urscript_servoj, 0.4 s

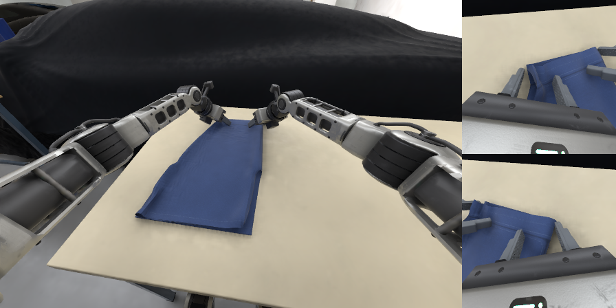R joints 76 10 -78 43 75 -44 6, 711 -46 208, 57 36 -74, 46 -88 -7, 61. L joints 72 15 -63 41 75 -49 -13, 717 104 208, 55 -40 -73, -53 -85 7, 56. Torso joints 306. Base. Head 6 43. Camera 121 8 575, 73 7 -68, 10 -100 0
servoj([1.3344, 0.1795, -1.3691, 0.7493, 1.3074, -0.7635, 0.0961]) # right
rq_move(114) # right
servoj([1.2543, 0.2542, -1.1022, 0.7133, 1.3060, -0.8598, -0.2277]) # left
rq_move(124) # left
set_torso([0.306])
set_base([0.000, 0.000, 0.0000])
set_head([0.0994, 0.7501])

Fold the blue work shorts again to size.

servoj([1.3311, 0.1655, -1.3743, 0.7351, 1.3019, -0.7663, 0.0989]) # right
rq_move(137) # right
servoj([1.2510, 0.2457, -1.1073, 0.7061, 1.3006, -0.8619, -0.2224]) # left
rq_move(152) # left
set_base([0.000, 0.000, 0.0001])
